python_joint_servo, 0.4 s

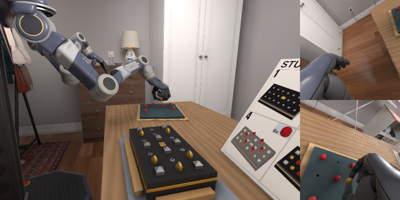R joints 13 48 -42 70 -5 -95 71, 630 -217 51, 1 0 -100, 65 -76 0, 4, tips 17 32 106, 18 58 108, 7 44 67, -10 41 61, -21 40 54. L joints -59 59 65 135 -45 -108 -47, 401 175 194, 0 -1 -100, -100 0 0, 96, tips 15 12 123, 21 -106 124, 4 -106 125, -13 -107 122, -28 -104 102. Torso joints 454. Base. Camera 108 -942 248, 51 83 -21, 85 -52 0
right.servo_j([0.231, 0.842, -0.740, 1.217, -0.095, -1.658, 1.232])
right.gripper.move(0.004)
right.move_thumb(0.017, 0.032, 0.106)
right.move_index(0.018, 0.058, 0.108)
right.move_middle(0.007, 0.044, 0.067)
right.move_ring(-0.010, 0.041, 0.061)
right.move_little(-0.021, 0.040, 0.054)
left.servo_j([-1.025, 1.022, 1.128, 2.351, -0.781, -1.889, -0.822])
left.gripper.move(0.096)
left.move_thumb(0.015, 0.012, 0.123)
left.move_index(0.021, -0.106, 0.124)
left.move_middle(0.004, -0.106, 0.125)
left.move_ring(-0.013, -0.107, 0.122)
left.move_little(-0.028, -0.104, 0.102)
torso.move(0.454)
base.move(0.000, 0.000, 0.000)

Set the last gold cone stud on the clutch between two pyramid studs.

right.servo_j([0.524, 0.671, -0.779, 1.553, -0.124, -1.723, 1.051])
right.gripper.move(0.000)
right.move_thumb(0.017, 0.034, 0.105)
right.move_index(0.019, 0.053, 0.106)
right.move_middle(0.007, 0.044, 0.066)
right.move_ring(-0.010, 0.042, 0.060)
right.move_little(-0.021, 0.040, 0.053)
left.servo_j([-1.023, 1.023, 1.127, 2.350, -0.781, -1.889, -0.823])
